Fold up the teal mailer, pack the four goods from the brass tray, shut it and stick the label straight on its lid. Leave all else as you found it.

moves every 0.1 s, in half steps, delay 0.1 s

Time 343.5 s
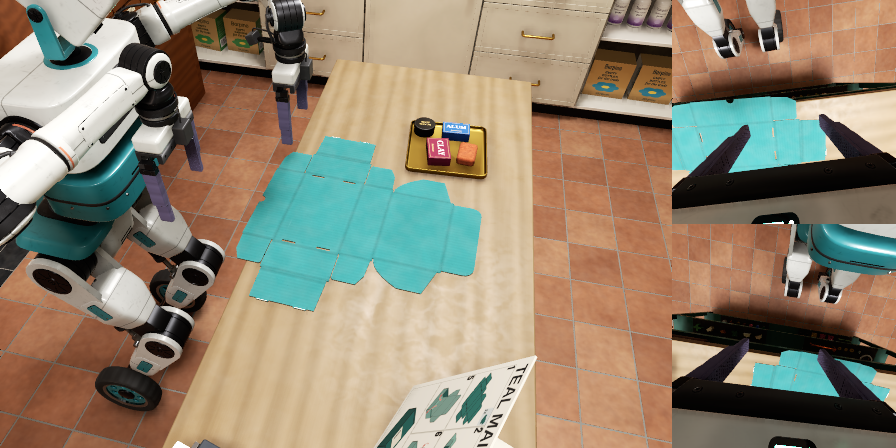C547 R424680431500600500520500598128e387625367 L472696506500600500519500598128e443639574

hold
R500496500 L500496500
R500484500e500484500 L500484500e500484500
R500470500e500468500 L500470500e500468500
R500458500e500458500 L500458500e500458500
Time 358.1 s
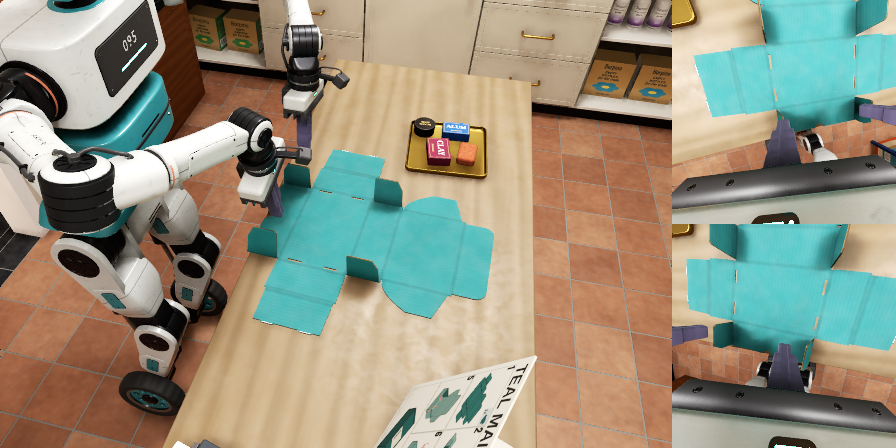C547 R467703442507597524474525407000e419619368 L480701485496599485473485405000e462626567

R573526528504500498500 L563520595513500498500
R563544534505502497500 L560534593511500496500e488502527
R542558540504502498500 L559546589511500496500
R524566543504500498500 L557552585511500496500
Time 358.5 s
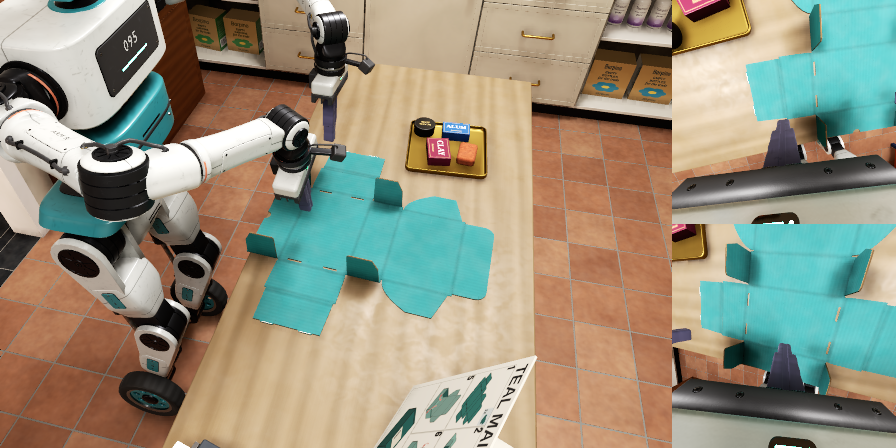C547 R482706448507596527474528407000e427623377 L493705505498600493473493404000e459627574

R513564540504500498500 L544572569510500498500
R510556532503500497500 L531586547
R506550518 L515572523503500497500
R502546504 L505544507
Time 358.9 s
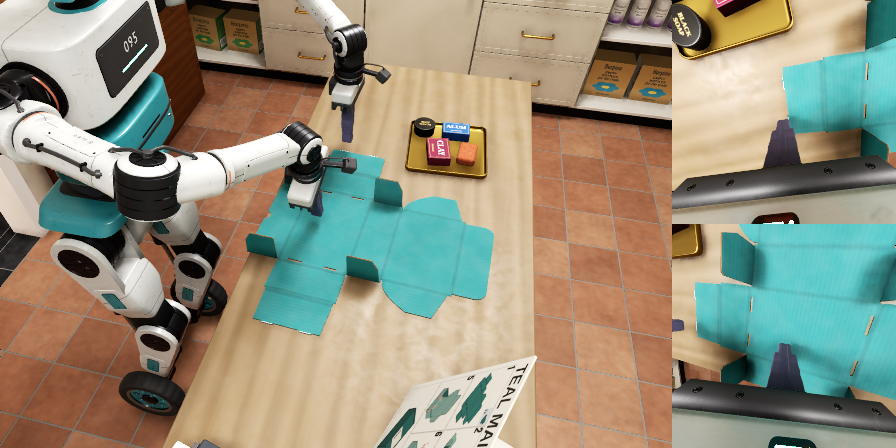C547 R486720457507595529475530408000e433632384 L503720520499600499473499404000e458633576

R498528499 L501520498
hold
R498516499
hold
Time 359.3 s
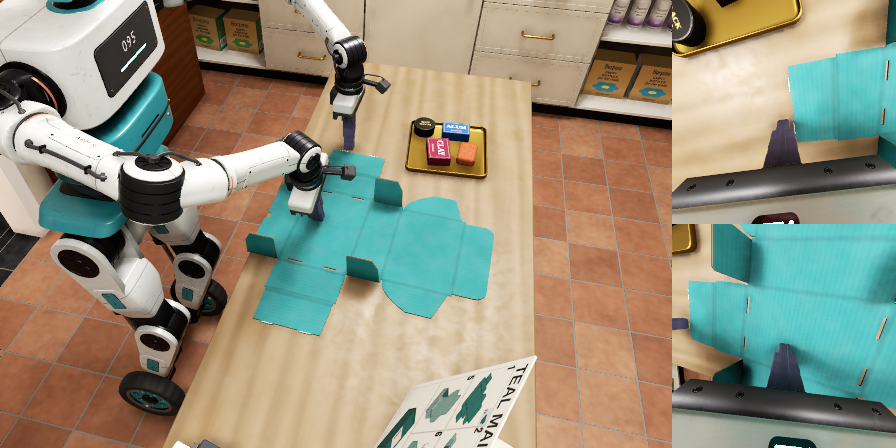C547 R486724457509595530475531408000e433634385 L504725521500600500473500404000e458635576

L500506497
L498506490
L496506483
L494502482499500502500
L496498486
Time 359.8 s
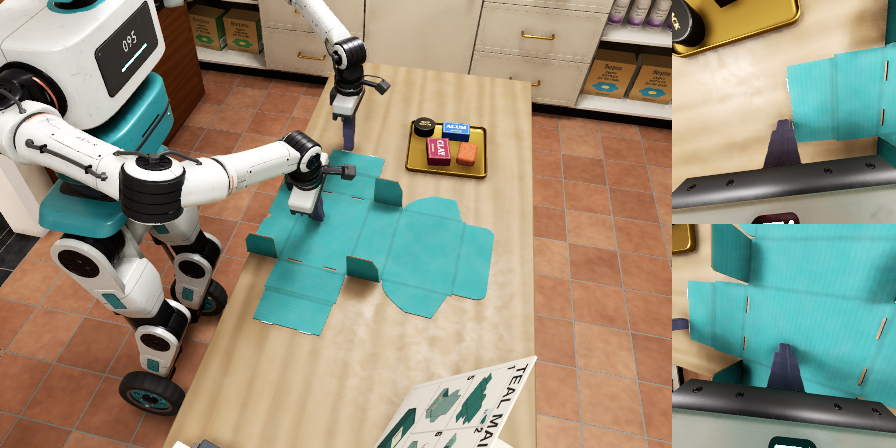C547 R486724457508595529475531408000e433634385 L503725520501600500473501404000e458635575

L500492494493500502500
L501482493486500504500
L499478492474500506500
L499476489463500510500
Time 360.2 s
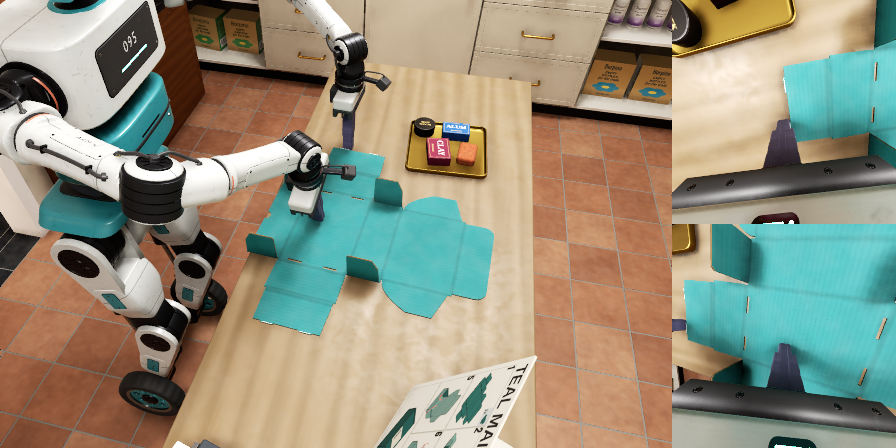C547 R486724457508595530475531408000e433634385 L503723519498600494473494404000e458635577

L497476485457500514500
L496476481456500512500
L495482475464500509500
L493488468474500506500
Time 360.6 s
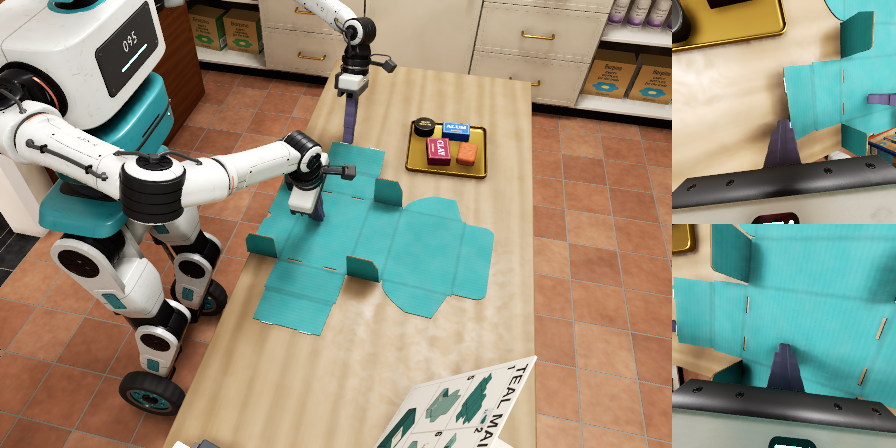C547 R486724457508595529475531408000e433634385 L503718517490593465475463410000e452638585

L491486458482500506500
R500516500502500501500 L487482447489500504500
L482474432496502502500
R499516502 L480462431501500498500e518476479
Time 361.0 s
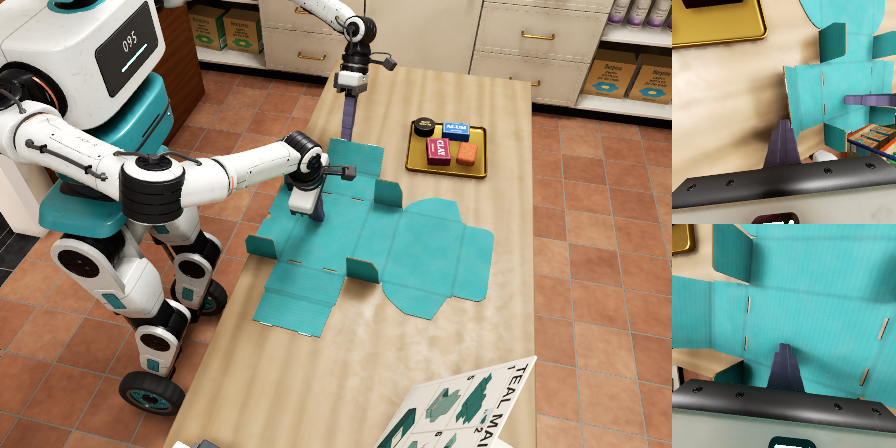C547 R486724457508595530475531408000e433634385 L501714510488589456476454414000e451640586

L480452428503500500500
L481446426503500500500
L481452426
L485456435502500501500
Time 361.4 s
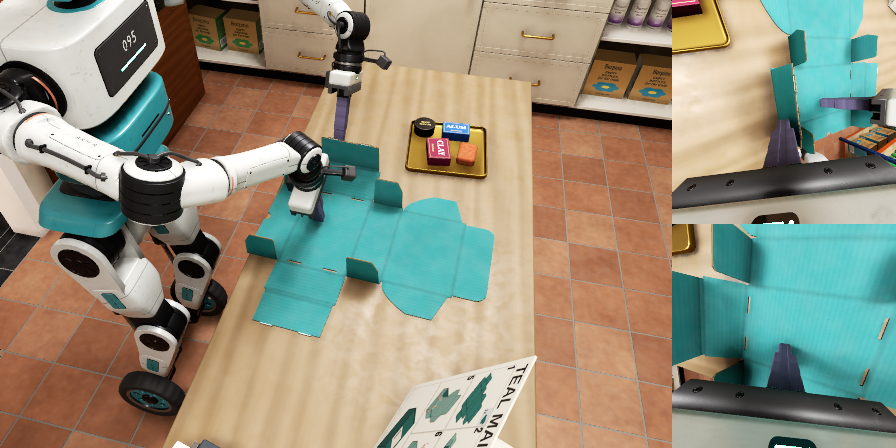C547 R486724457508595530475531408000e433634385 L496704495489590458476456413000e455635581

L495450469507500498500
L503438503513500498500
L504432508513500498500
R498512499 L501436498510500498500
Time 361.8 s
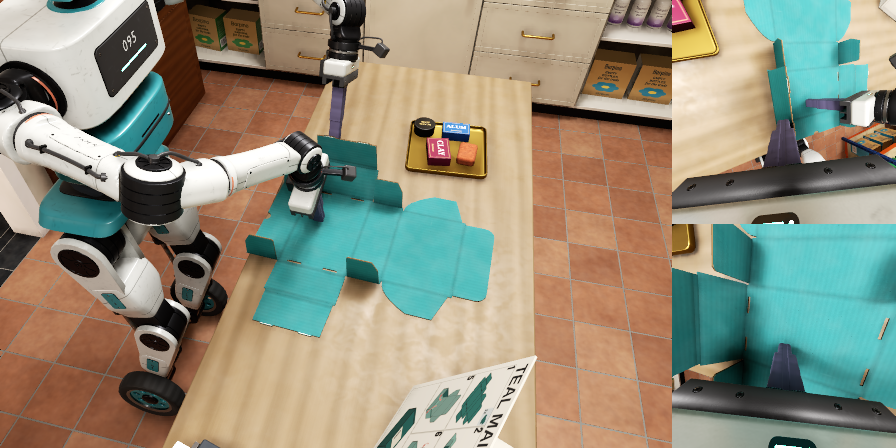C547 R486724457508595530475531408000e433634385 L495691490490593464475463411000e458628576

R497498495 L501462496
R494480485498496499510
R488452471492472494508
R483428462488446490540 L497502495
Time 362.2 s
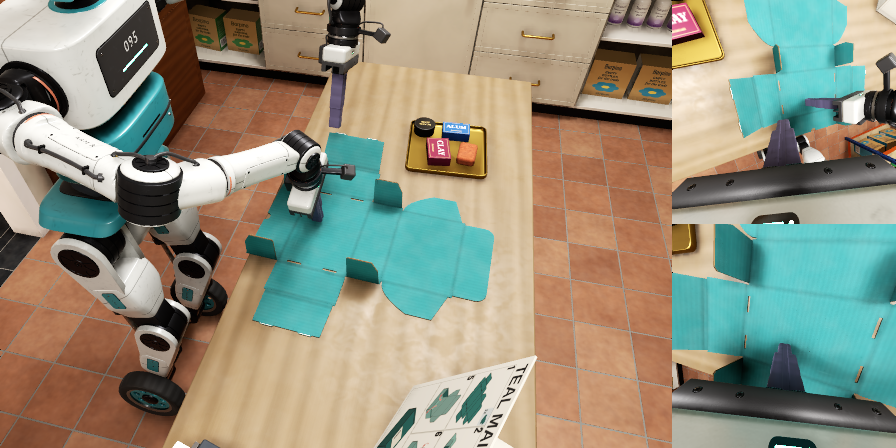C547 R486721455508595529478530407000e432633384 L495685490491594467475466409000e459623574

R472430456483430489540 L491508474
R464438449483422489540e479454475 L486518446497500500500
R459444447483418489540e475460471 L477530413494500500500
R453448444484416491540e472470468 L471540389494500500500
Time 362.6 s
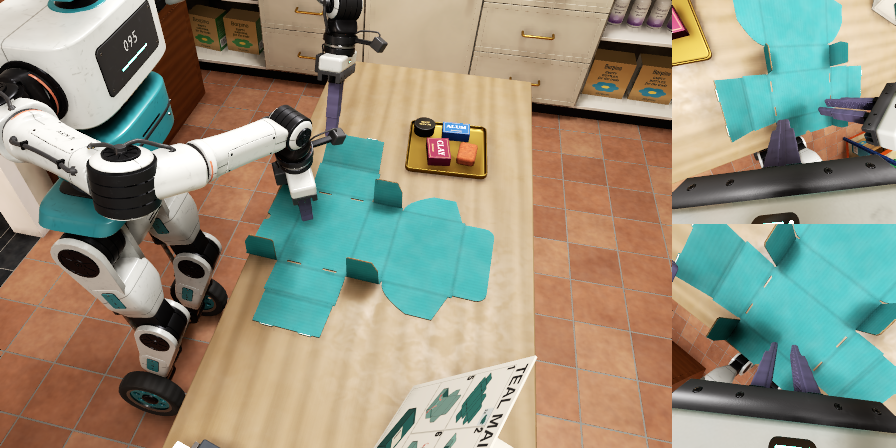C547 R479706445504598521532518407036e428624378 L493687481490593466475464410000e460624570

R446458444484416494540e470474470 L466556385493500502500
R443474444486416498540 L466572395493500502500
R443508452487416500540 L467592412493500502500
R450542463489420501524 L470604427492498501500
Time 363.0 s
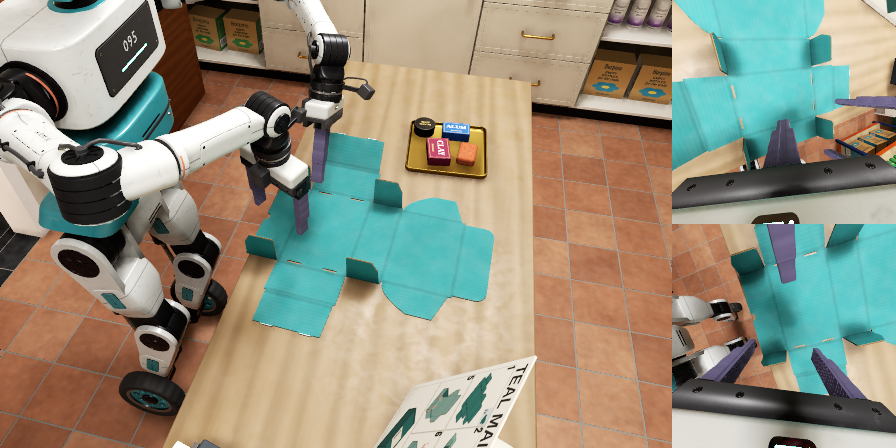C547 R468699433499599510582507444115e421618370 L485701457489592462475460412000e465630554

R470570477492448501500 L475600442493498499500
R491580489496478502500 L479584456494500500500e497544466
R500570497499492502500 L489560475e497526479
R501550498 L498542493e496520492
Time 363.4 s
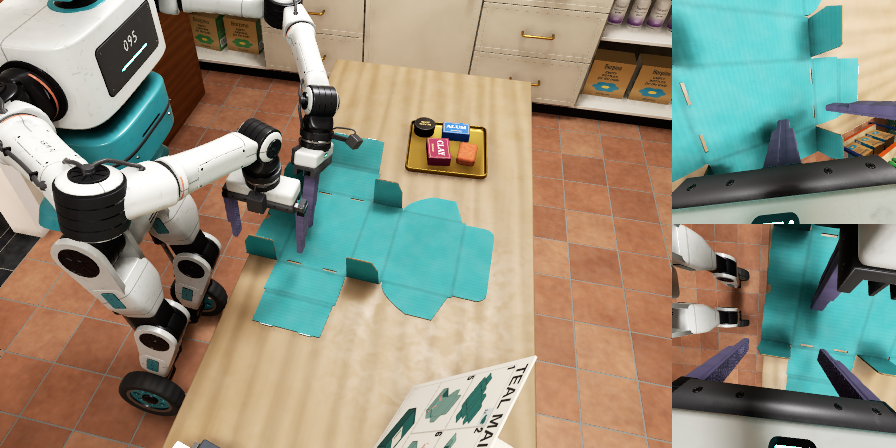C547 R462713429496600505596505473128e420624368 L480721446487590458476456413000e466642544

R502526501 L500532500
L499532502
L499534502
hold
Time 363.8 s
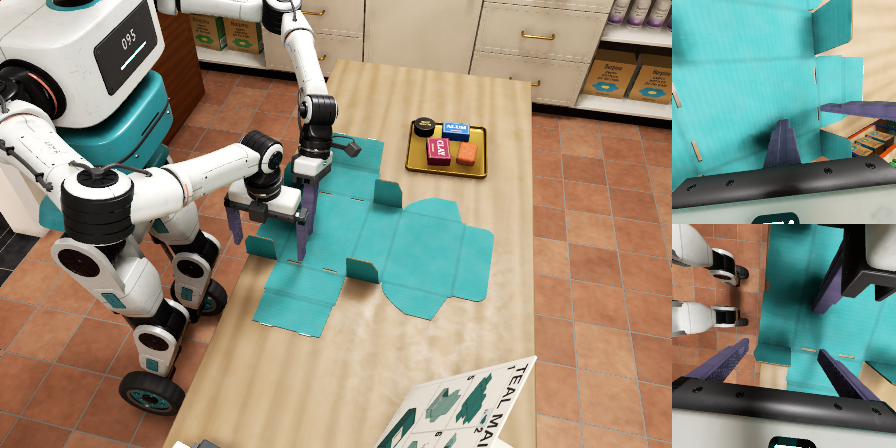C547 R462718429496600504596505474128e421627369 L480724445488589457476455414000e465644543

hold
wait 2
R505502497
hold
hold
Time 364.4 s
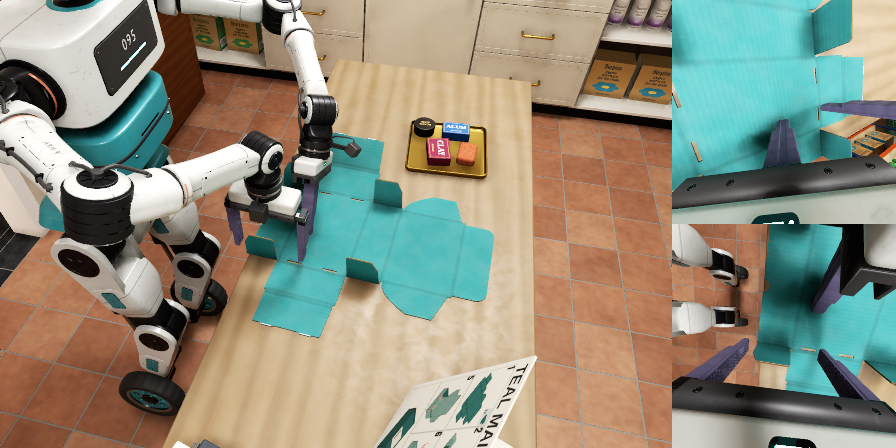C547 R462718429496600505596505474128e421627369 L480724445488589457476455414000e465645543

hold
R519506493
R533506489
R532486490500500497500
R536462488498502490500
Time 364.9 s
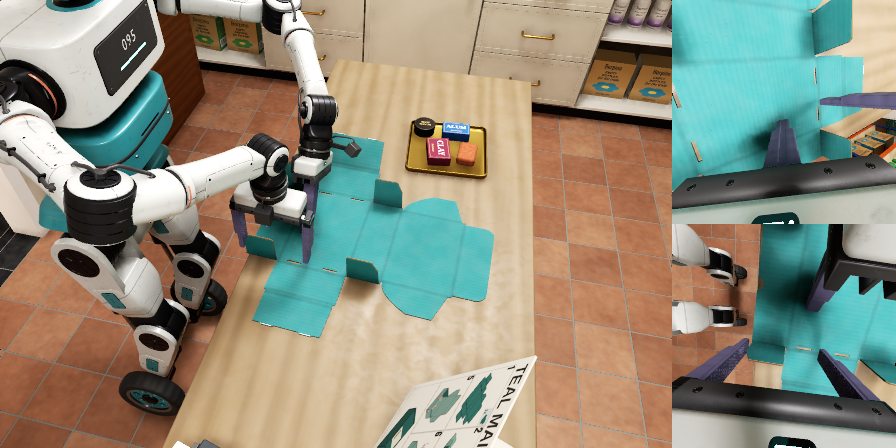C547 R465719428495600505596506474128e422628370 L480724445488589457476455414000e465645543

R547450485496502486500
R558448484497500485500
R572454480496500481500
R579466478494500479500e505478510
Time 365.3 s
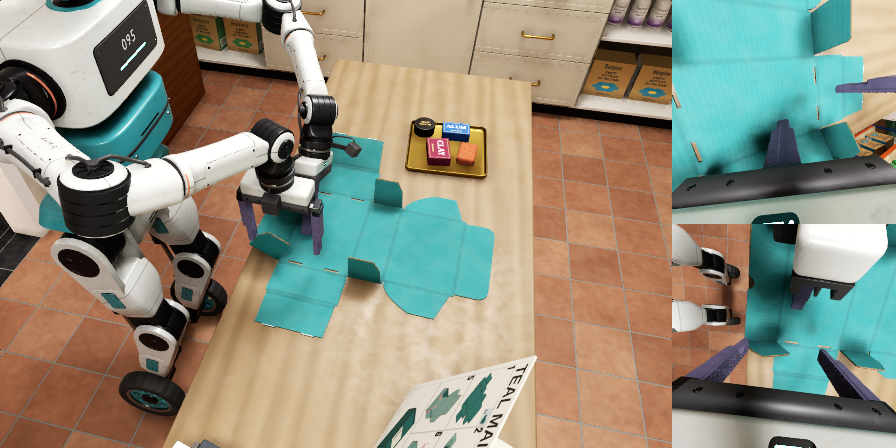C547 R472709426502600503596499473128e422624370 L480724445489589457476455414000e465645543

R577484476494500482500e508486512
R569498480494500485500
R557508482
R543516486500500494500
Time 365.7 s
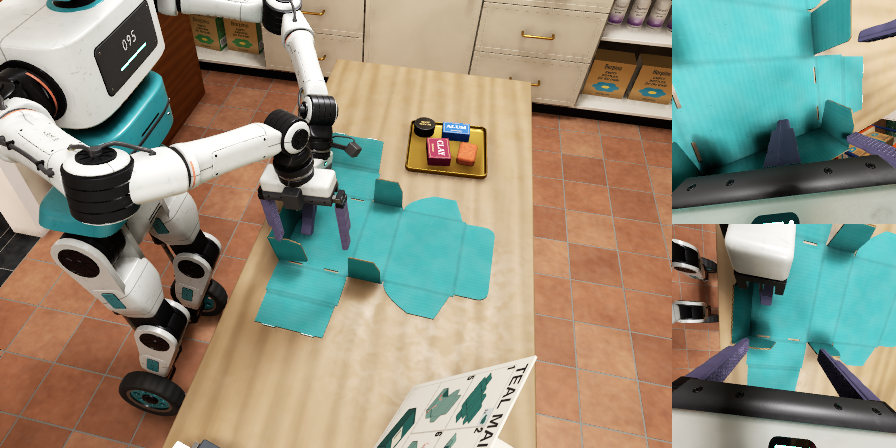C547 R487704422514599499596487474128e424621373 L480724445489589457476455414000e465645543

R526514491
R511506496
R503478497502500504500
R505454497502500510500
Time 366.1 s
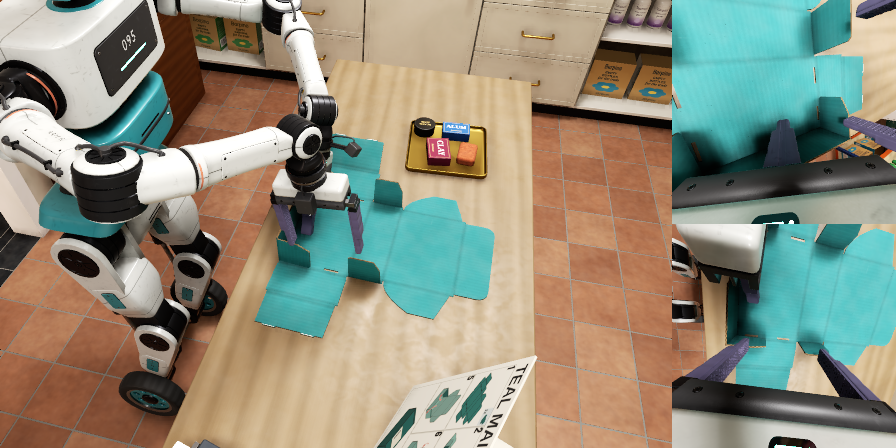C547 R492705420514599499595486474128e425622374 L480724445489589457476455414000e465645543

R547470488502500507500
R590508477502500504500
R583556479
R550594484499500502500
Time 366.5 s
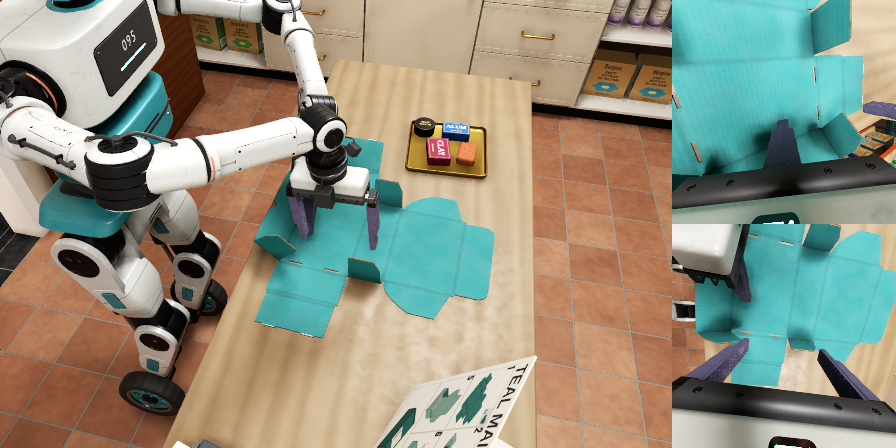C547 R501700418509600501596492473128e430623381 L480724445489589457476455414000e465645543

R521598491
R504578498500500500500
R489544504
R476516506
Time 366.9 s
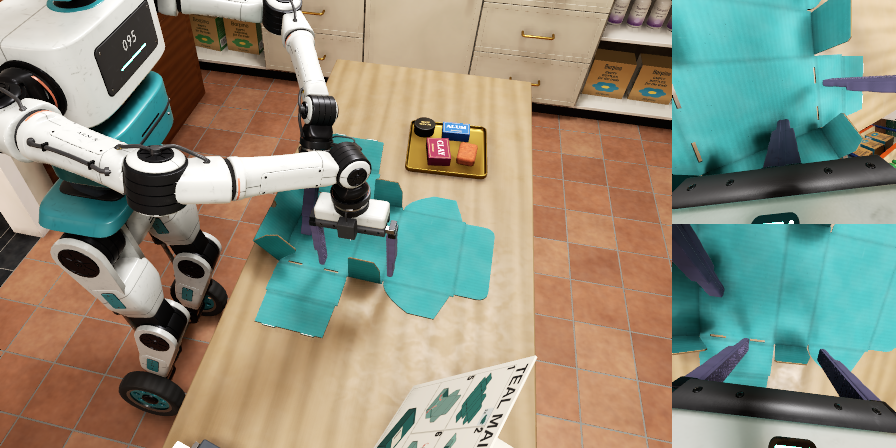C547 R507717416507600501596494473128e434633388 L480724445489589457476455414000e465645543

R472484505502500507500
R475458505504500514500
R465448510506500521500
R452446514506500524500
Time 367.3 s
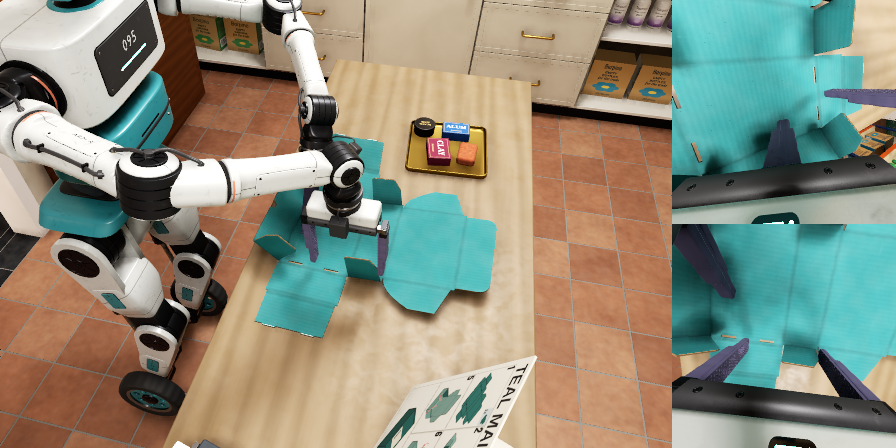C547 R502714417503600502596497473128e433631385 L480724445489589457476455414000e465645543

R438452518506500526500e495470496
R431462520508500528500e495480493
R429480519506500526500e495494490
R435498515504500519500e489498483
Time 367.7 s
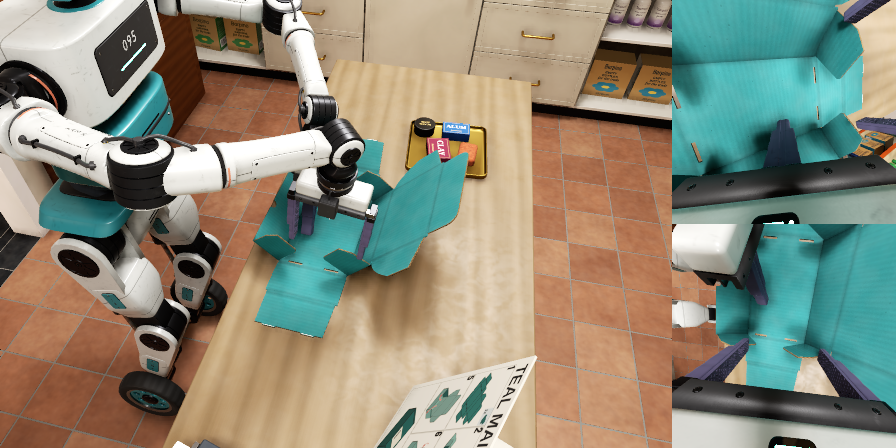C547 R490703421487599507595514473128e432626384 L480724445489589457476455414000e465645543

R446512514
R458520509500500500500
R474522506500500494500
R485520503498500490500
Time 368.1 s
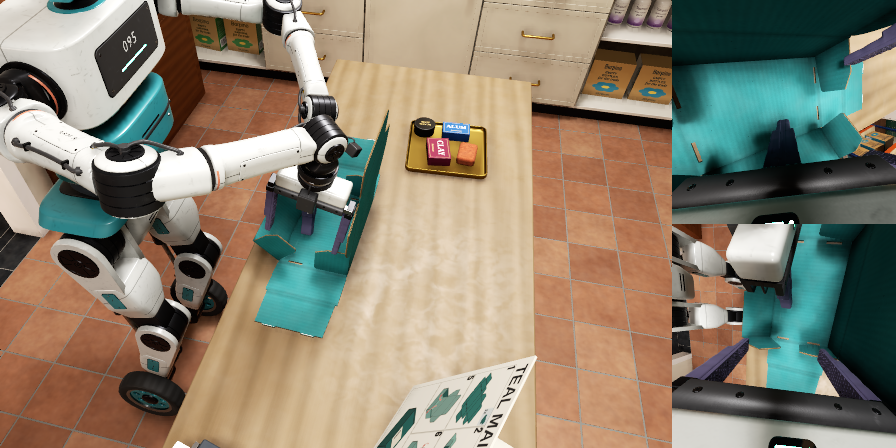C547 R479704424483598508595519473128e428625378 L480724445489589457476455414000e465645543

R492520501496500489500
R494522500496500486500
R498518499498500490500
R503512497
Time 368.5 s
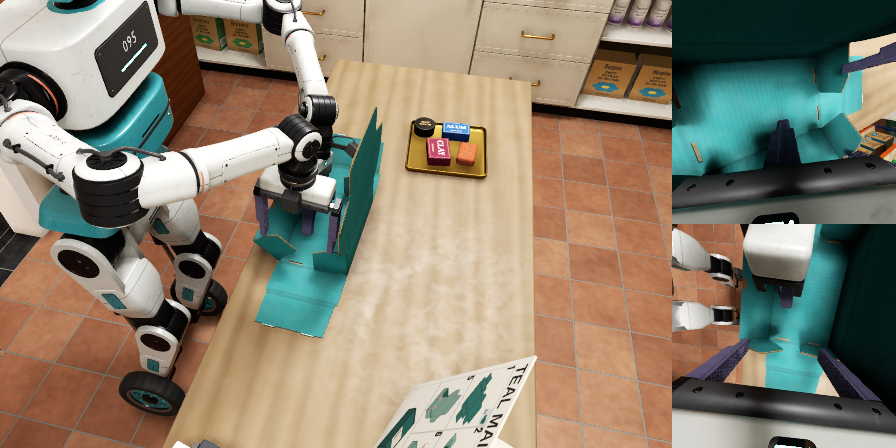C547 R477706424495600505596506473128e425624374 L480724445489589457476455414000e465645543

R512510495
R519508493499500502487
R523508491
R525512492502500504471
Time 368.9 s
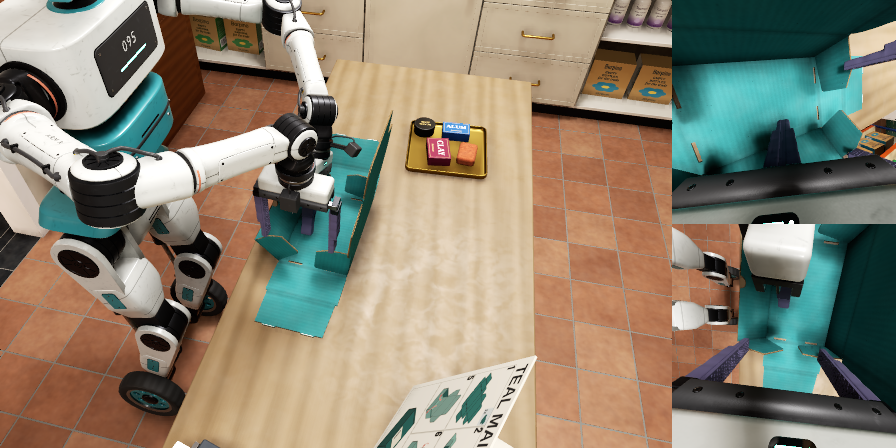C547 R479706424497600504596503473128e425624374 L480724445489589456476455414000e465645543

R519516493
R515518494500498503471
R512518495500498500500
R511518496500500497485
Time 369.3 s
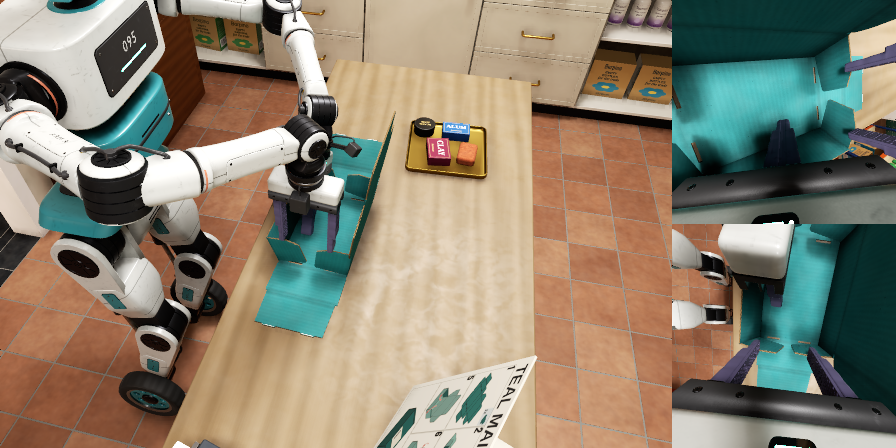C547 R483706423496600504596505473082e426624376 L480724445489589456476455414000e465645543

R511522496500500494500
R510520495498500493488
R507524495498500493500
R504520498
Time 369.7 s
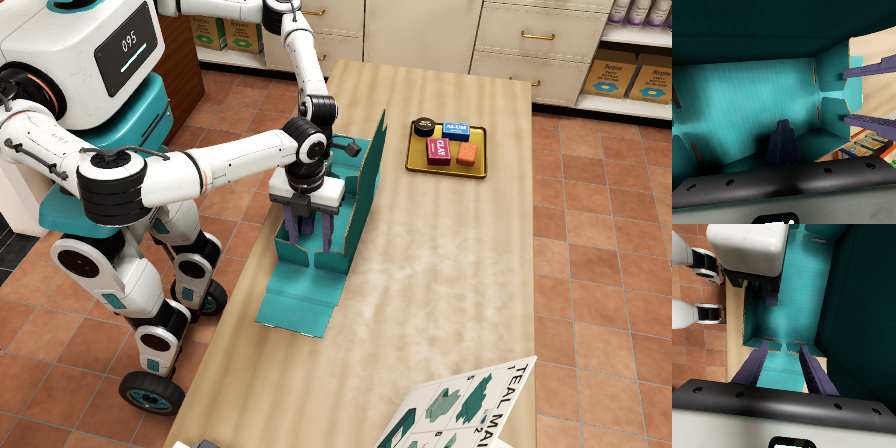C547 R484707422501600503596500473055e426625375 L480724445489589456476455414000e465645543

R501522498
hold
hold
L502510520
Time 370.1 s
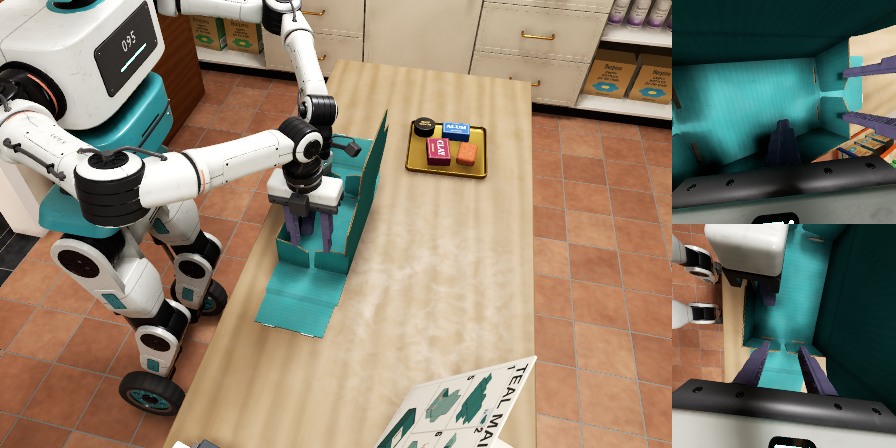C547 R485707422504600502596497473054e426624375 L480724445489589456476455414000e465645543

L506488539
L515456565
R500520497 L523418575
L526412584
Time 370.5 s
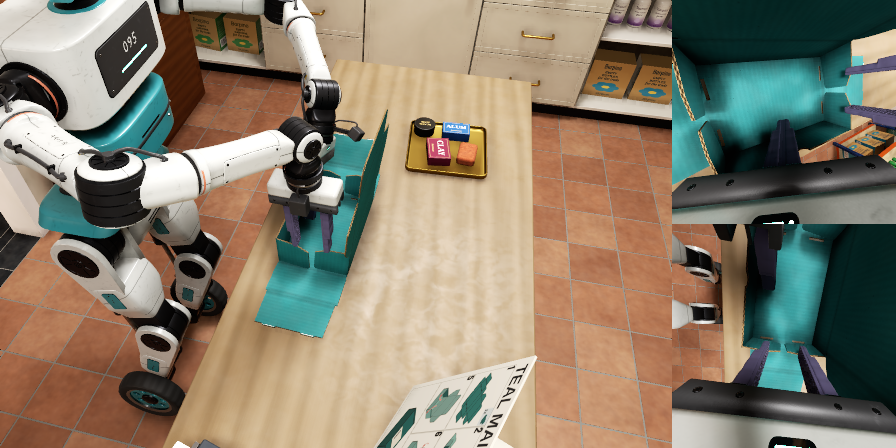C547 R485707422504600502596497473054e425624374 L482717455489590457476456414000e465642550

L528420591503500500500e485454574
L532432598511500499500e485450561
L536442603519502496500e484450547
L537456608524502497500e485458537
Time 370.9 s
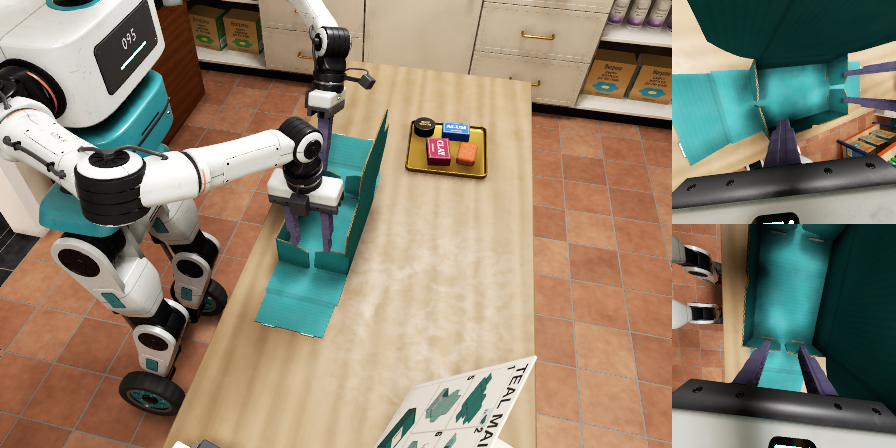C547 R485707422504600502596497473054e426624375 L489700475490592462475461411000e462631566

L544468613525500495500
L545482617525500495500
L545492617525500495500
L541514613525500495500
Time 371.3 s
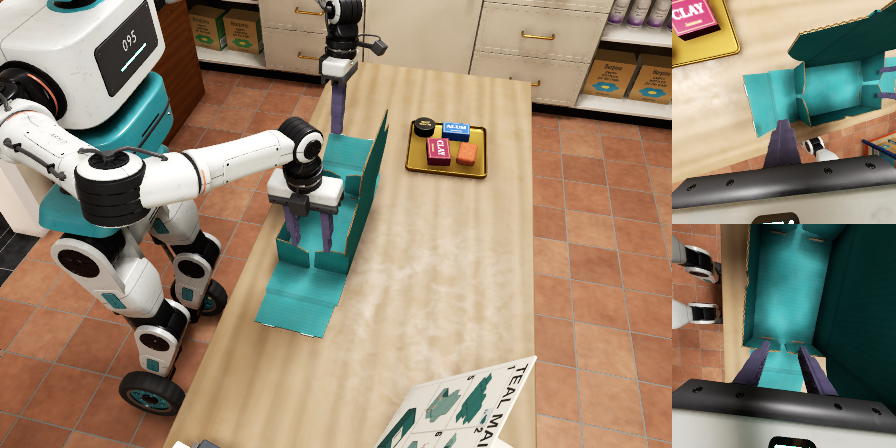C547 R485707422504600502596497473054e425624374 L497694500495598478474478406000e459624574

L534542605525500495500
L527574580524500494500
L516596550521500494500
L506600515514500496500e513530482
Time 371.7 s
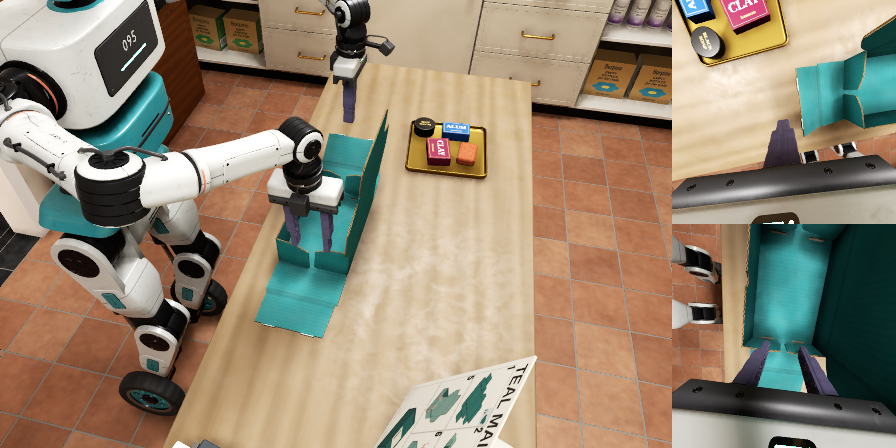C547 R485707422504600502596497473054e425624374 L504705520499600496473495404000e456625579

L499590486503500500500e512530479
L489554448476500506500e501530498
L479518419456500512500
L478500405454500511500
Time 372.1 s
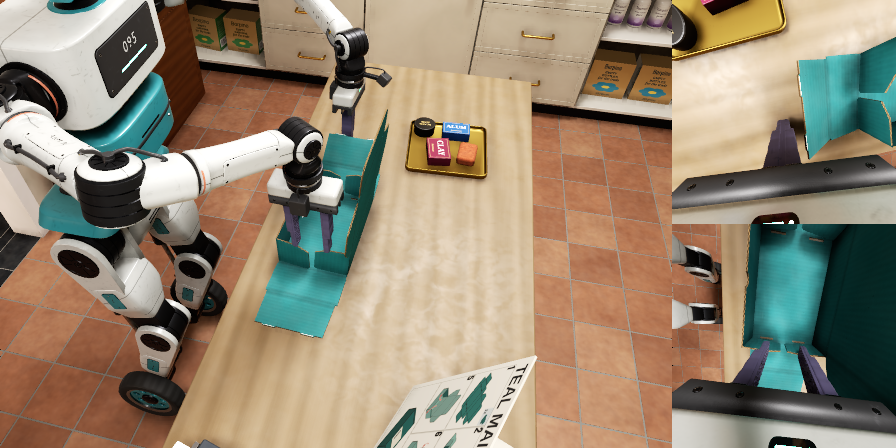C547 R485707422504600502596497473054e425624374 L503720516497600492473492404000e458632576

L478500408464500509514
L485490435475500508500
L494476466482500506534
L497472479486500504500
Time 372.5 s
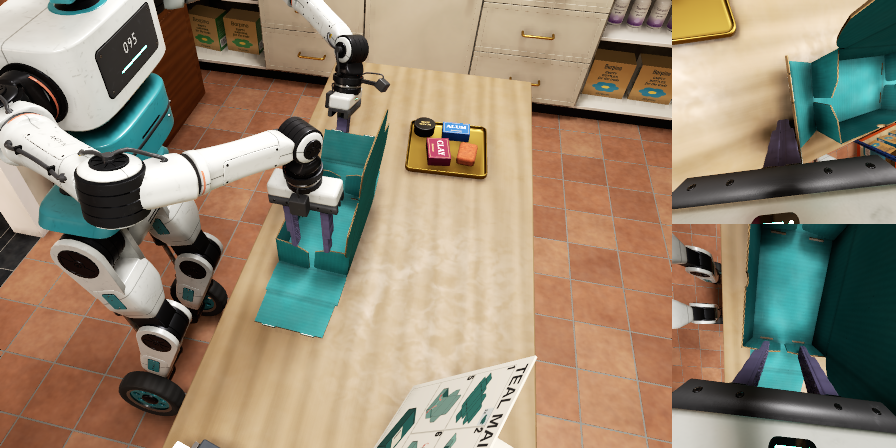C547 R485707422504600502596497473055e425625374 L498718498490593465475463410006e457638577

L495476478487500502531
L494480474490500502500
L493484471493500502500
L493478468492500504500
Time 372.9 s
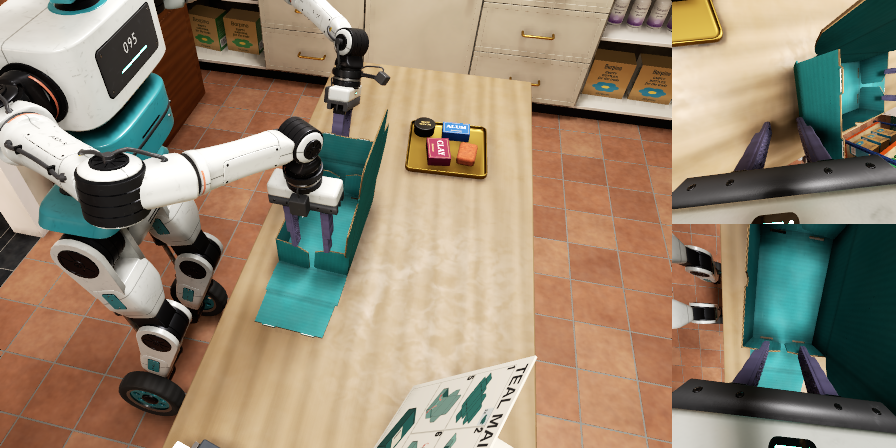C547 R485707422504600502596497473054e425625374 L497713494489590458476456413048e457638578

L493472471492502504500
L495480475
L497494479500500500503
L497500485506500500500
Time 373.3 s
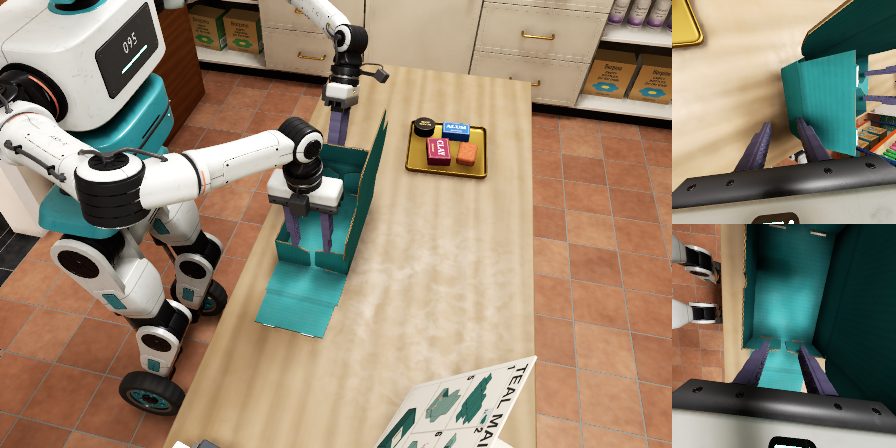C547 R485707422504600502596497473054e425625374 L495708487487588454476452416048e457637577

L498502487513500498500
L499504492529500493500
L501502496544500488500
L501502493548502486500
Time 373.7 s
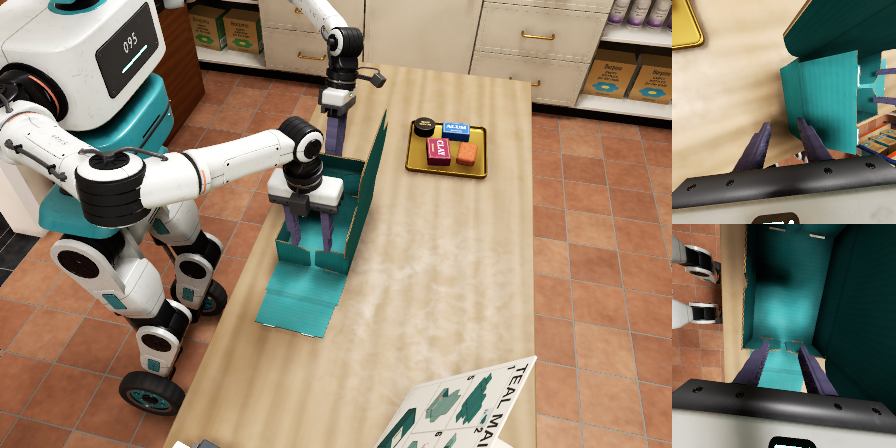C547 R485707422504600502596497473054e425625375 L494708486490593464475463410050e460634571

L501506490547502488500
L502508491537500490500
L502508491525500492500
L501512493512500495500
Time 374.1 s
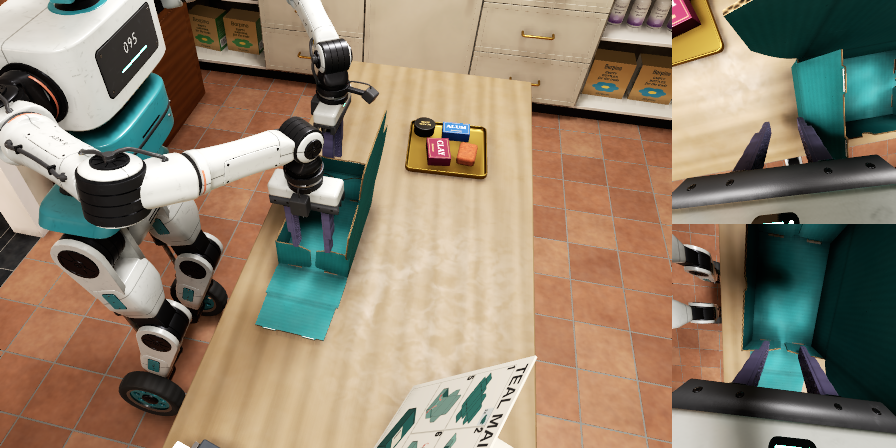C547 R485707422504600502596497473055e426625375 L494708486500600500473500404049e465626554

L499510492500500500497
L499496492481500507500
L498482490464500512495e489506566
L497484476452500514500
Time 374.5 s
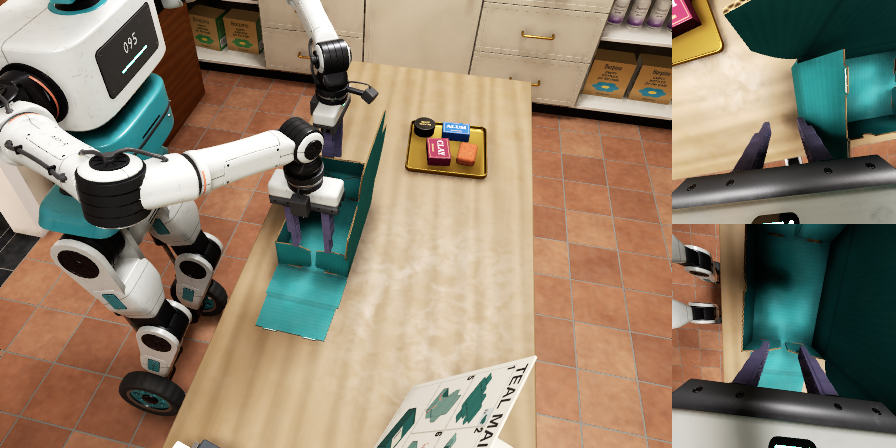C547 R485707422504600502596497473055e425625375 L494708485499600498473498404050e465626554

L491500464450500513492
L491520458467500508500
L491534458490502502497
L492544467519502496500
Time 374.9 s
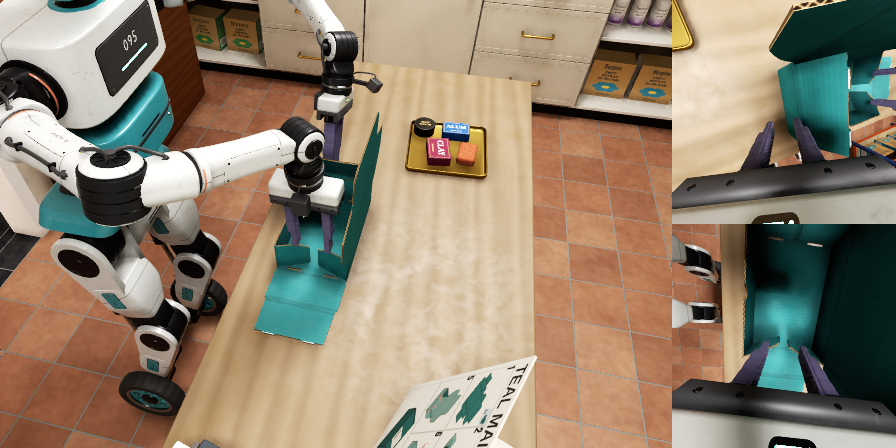C547 R485708422503600502596498473055e426624375 L493708480491594468475467409032e462632566

L497548482540500490504
L496558489546500489500
L498552493539500491500
L497544495522502495503
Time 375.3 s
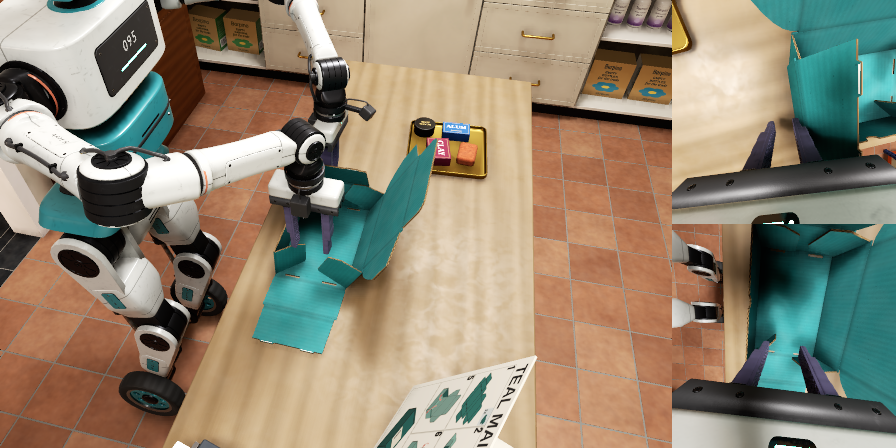C547 R485708422502600502596499473055e426624375 L492717477499600493473493404033e466630551

L494544498508502499494
L497530497
L502502501503502500484
L502494507507500498500
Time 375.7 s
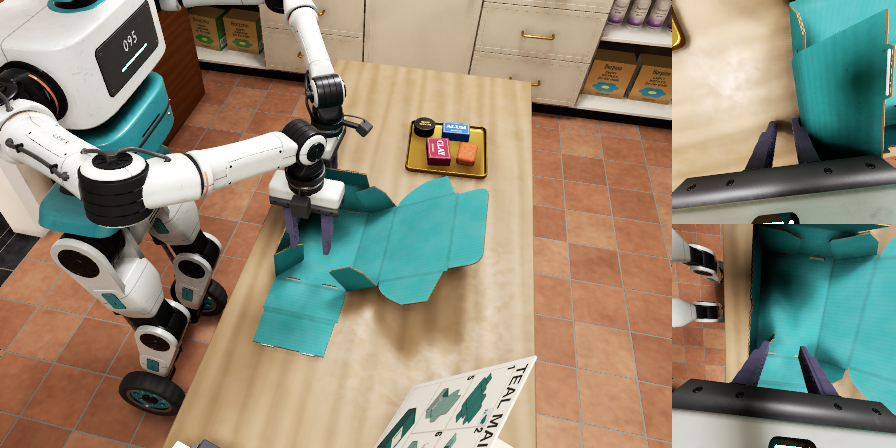C547 R484708422501600502596500474055e426625375 L492722477500600499473499404020e466632545

L505494512510500498481
L505496512517500496500
L505498512519500496500
L504502508513500498500
